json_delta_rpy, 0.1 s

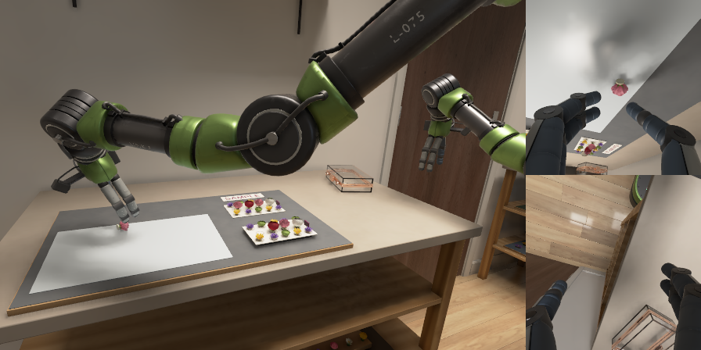R 559 -247 124, -1 0 -100, -42 91 0, 123, tips 0 -71 145, 12 70 146, -12 70 146. L 541 664 67, 16 -35 -92, 92 38 2, 33, tips 0 25 145, 12 -24 147, -12 -24 147. Base. Camera -140 607 337, 90 -35 -28, -35 -94 4

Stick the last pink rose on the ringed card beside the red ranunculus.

{"left": {"position": {"x": 1.0, "y": -5.0, "z": 0.9}, "rotation": {"roll": 4.1, "pitch": 1.2, "yaw": -3.5}}}
